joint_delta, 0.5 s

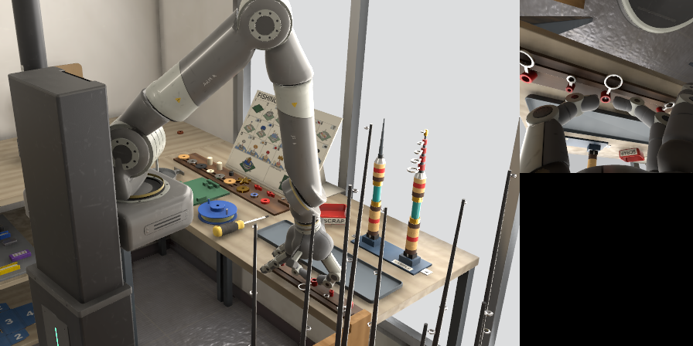R joints 53 40 9 132 -88 -8 -55, 396 -244 23, 25 5 -97, -20 98 0, 21, tips 0 -23 158, 30 124 158, 0 21 160, -30 125 157. Torso joints 796. Base. Camera -612 -1038 856, 66 64 -39, 70 -71 1

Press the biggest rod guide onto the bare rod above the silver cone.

R500499500500500500500488t500507500i500501499m500493500r500500500 B500500500
